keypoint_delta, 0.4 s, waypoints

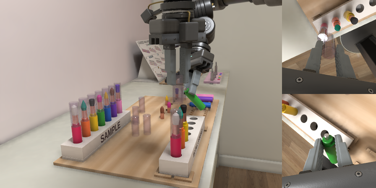R 143 180 755, -30 85 -43, -43 29 86, 22. L 75 97 526, 0 100 0, 87 0 50, 23. Base. Camera 315, -1 24 97, 100 4 0

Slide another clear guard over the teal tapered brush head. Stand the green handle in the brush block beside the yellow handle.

R500525450471454465460441436 L500500500496500498504500502 B500500500
